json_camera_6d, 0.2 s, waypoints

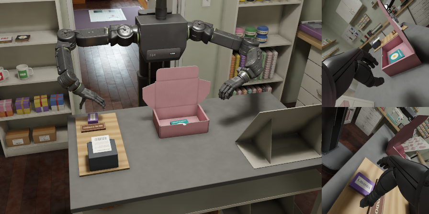R -348 0 1698, 1 85 53, 98 -11 16, 81, tips 13 -17 100, 17 96 100, 4 97 101, -11 97 98, -23 95 81. L 314 -51 1645, -31 88 35, 82 7 56, 36, tips 12 -15 104, 18 -63 105, 3 -64 106, -11 -64 102, -23 -66 92. Base. Camera 975, 1 -85 -52
{"right": {"position": [-0.348, 0.000, 1.698], "rotation": [-0.188, -0.515, 0.836, 0.982, -0.106, 0.155], "gripper": 0.081, "thumb": [0.013, -0.017, 0.100], "index": [0.017, 0.096, 0.100], "middle": [0.004, 0.097, 0.101], "ring": [-0.011, 0.097, 0.098], "little": [-0.023, 0.095, 0.081]}, "left": {"position": [0.314, -0.051, 1.645], "rotation": [-0.470, -0.468, 0.748, 0.825, 0.068, 0.561], "gripper": 0.036, "thumb": [0.012, -0.015, 0.104], "index": [0.018, -0.063, 0.105], "middle": [0.003, -0.064, 0.106], "ring": [-0.011, -0.064, 0.102], "little": [-0.023, -0.066, 0.092]}, "base": [0.000, 0.000, 0.000]}

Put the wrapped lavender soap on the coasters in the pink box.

{"right": {"position": [-0.349, 0.019, 1.709], "rotation": [-0.188, -0.516, 0.836, 0.982, -0.106, 0.156], "gripper": 0.081, "thumb": [0.013, -0.006, 0.105], "index": [0.017, 0.084, 0.105], "middle": [0.004, 0.085, 0.105], "ring": [-0.011, 0.085, 0.102], "little": [-0.023, 0.086, 0.087]}, "left": {"position": [0.314, -0.051, 1.645], "rotation": [-0.470, -0.467, 0.749, 0.825, 0.069, 0.561], "gripper": 0.036, "thumb": [0.012, -0.016, 0.104], "index": [0.018, -0.063, 0.105], "middle": [0.003, -0.064, 0.105], "ring": [-0.011, -0.064, 0.102], "little": [-0.023, -0.066, 0.092]}, "base": [0.000, 0.000, 0.000]}
